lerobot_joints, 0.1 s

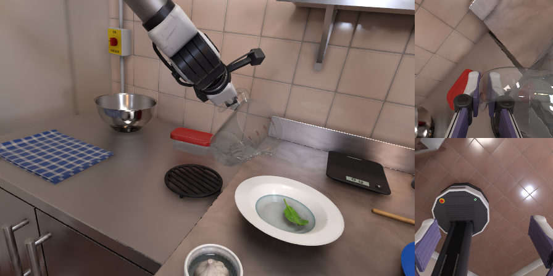R joints 149 0 96 0 -53 0, 564 -248 240, 0 0 -100, 0 -100 0, 96. L joints 128 6 80 75 35 -103, 783 424 223, 65 58 -49, 18 -75 -64, 8. Torso joints 744. Camera 513 -129 377, 33 86 -39, 94 -32 11
{"right_j1.pos": 149.0, "right_j2.pos": 0.0, "right_j3.pos": 96.0, "right_j4.pos": 0.1, "right_j5.pos": -52.8, "right_j6.pos": -0.1, "right_grip.pos": 100, "left_j1.pos": 127.6, "left_j2.pos": 6.3, "left_j3.pos": 80.1, "left_j4.pos": 75.1, "left_j5.pos": 34.6, "left_j6.pos": -103.4, "left_grip.pos": 8, "t1.pos": 744.0}

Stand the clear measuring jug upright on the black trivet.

{"right_j1.pos": 149.0, "right_j2.pos": 0.0, "right_j3.pos": 96.0, "right_j4.pos": 0.1, "right_j5.pos": -52.8, "right_j6.pos": -0.1, "right_grip.pos": 100, "left_j1.pos": 129.0, "left_j2.pos": 11.9, "left_j3.pos": 82.9, "left_j4.pos": 72.1, "left_j5.pos": 31.0, "left_j6.pos": -96.9, "left_grip.pos": 0, "t1.pos": 744.1}
